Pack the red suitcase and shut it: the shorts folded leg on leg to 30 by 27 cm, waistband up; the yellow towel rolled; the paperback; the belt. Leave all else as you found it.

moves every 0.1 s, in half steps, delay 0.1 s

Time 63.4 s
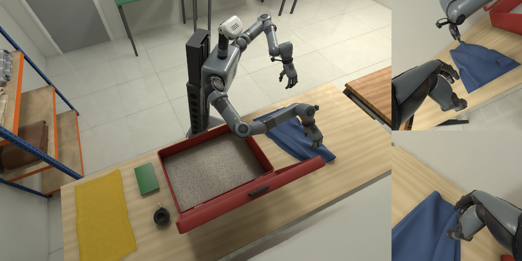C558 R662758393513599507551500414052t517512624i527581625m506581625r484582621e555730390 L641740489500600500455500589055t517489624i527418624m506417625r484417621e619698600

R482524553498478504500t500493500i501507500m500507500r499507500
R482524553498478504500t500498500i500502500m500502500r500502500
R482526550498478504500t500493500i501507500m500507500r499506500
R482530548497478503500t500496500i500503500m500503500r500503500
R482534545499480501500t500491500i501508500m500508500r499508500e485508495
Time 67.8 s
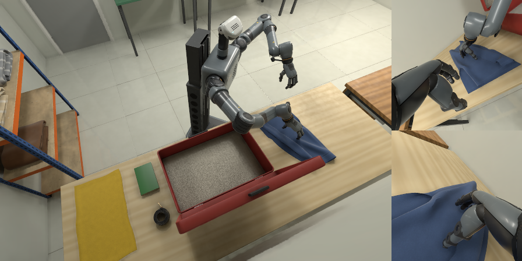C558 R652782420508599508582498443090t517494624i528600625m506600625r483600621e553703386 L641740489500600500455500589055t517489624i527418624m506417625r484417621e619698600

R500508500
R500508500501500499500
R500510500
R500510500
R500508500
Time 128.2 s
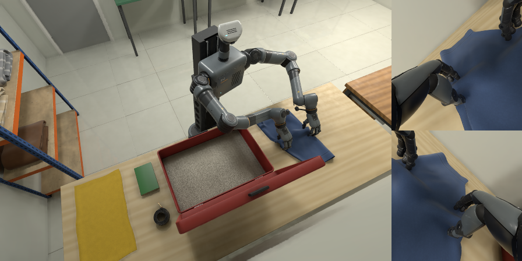C558 R634786403501600499549499413045t517524624i527582626m506589624r483592621e536718396 L679787425501600499462502592039t517472624i527420626m506413624r483408621e657730536

R502512496t501508498i500493499m500495500 L503514500t501492497i499510498m500507500
Rt500491501i500502500m500500501r500498500 L501512501t500510501i500500499m500501500r500501500
Rt499476502i501510500m500505501r500503500 Lt499528503i501487500m500493501r500499500
Rt499472501i501512499m500506500 Lt499532502i501484500m500491501r500498500
R499510499t499474500i501512499m500506500 Lt499529500i501485500m500491501
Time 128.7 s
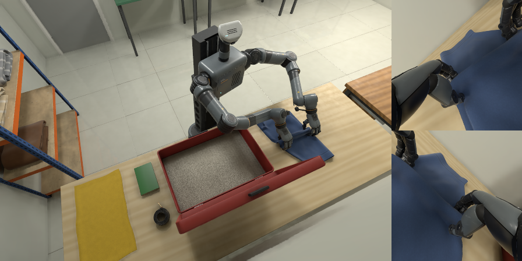C558 R634786403501600499549498413055t517515624i527586625m506588625r484590621e536718396 L679787424501600498462502592053t517483624i527415625m506413625r484410621e657730536

Rt500479498i501509499m500504500 Lt500523498i501490499m500494500
Rt500485498m500503500 Lt500516497i501494499m500495499
Lt500510498
R500510500t500501500i500499500m500500501r500497500 Lt500499500i500501500m500499500r500503500
Rt500518502i499491501m500496500r500495500 L500512500t501482502i499509501m500505500r500505500
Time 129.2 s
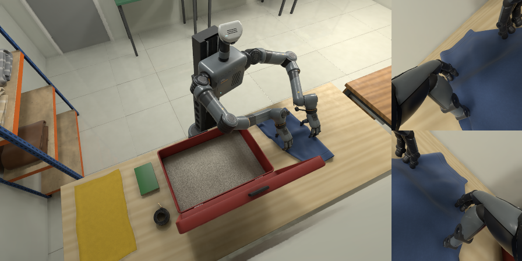C558 R634787403501600499549498413081t517495622i528593624m506592624r484590621e536719396 L679787424501600498462502592083t517506622i528406624m506407624r484410621e657730536

Rt501532501i499483501m500492500 Lt501467501i499517501m500509500
R501512499t502540497i498479499m500489499r500497500 L501514501t502459498i498521500m500512500
Rt503534495i499481498m500489499r500496500 Lt503464495i499519498m500512499r500504500
Rt502524494i499484497m500486499r501491500 Lt502477494i499516497m500513499r501509500
Rt501509496i499491498m500491499r501493500 L503514500t501493497i499510498m500508499
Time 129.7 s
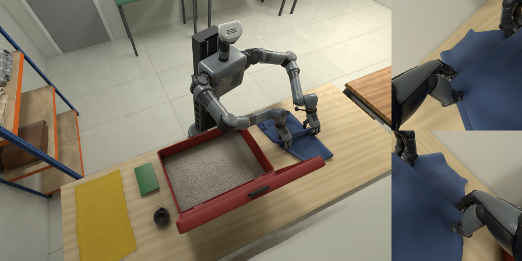C558 R635787402501600499549498413018t518538620i526569623m506575623r484580621e536719396 L679787424501600498462503592018t518461619i526429623m506425623r484420621e657731536

R497510500t499491502i500502501m500499501r500498500 Lt499510502i500500501m500500501r500502500
Rt499476505i501513502m500508502r500504500 Lt499525504i501489501m500492501r500496500
Rt499473504i501516501m500510501r499506500 Lt499527504i501487501m500490502r499494500
Rt499475502i501516501m500510501 Lt499524502i501486501m500490502
R500512497t499480500i501511500m500507500 Lt499519500i501490500m500493501
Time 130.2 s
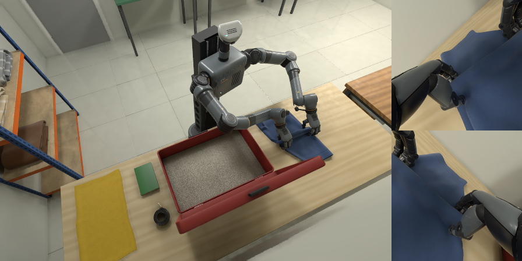C558 R634786403501600499549498413054t517513624i527584625m506584624r484584621e536719396 L679787424501600498462502592054t517487623i527416625m506416625r484416621e657730536

Rt499484500i501507500m500505501 Lt499515500i501493500m500495500
Rt500488499 Lt500511500
Rt500502500i500501500m500501500r500496500 Lt501500500i500500501m500499500r500504500
Rt501517500i499493500m500497500 Lt501485500i499508500m500504500
Rt502530497i499486499m500493499 Lt502471497i499515499m500508499
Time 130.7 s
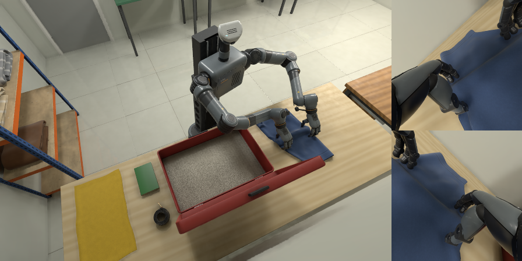C558 R634786403501600499549498413064t516506623i527586625m506586624r484582621e536719396 L679787424501600498462502592064t516494623i527413625m506414624r484419621e657730536

Rt503539493i498480498m500489499 Lt503461493i498521497m500511498
Rt503534491i499482497m500488498r500496500 Lt503466492i498519497m500512498r500505500
Rt501518495i499487498m500490499r501492500 Lt502484496i499514498m500510500r501509500
Rt500504499i500493499 Lt500497499i499508499
R499510501t499489504i500501501m500500501r500498500 Lt499511504i500499501m500500501r500502500
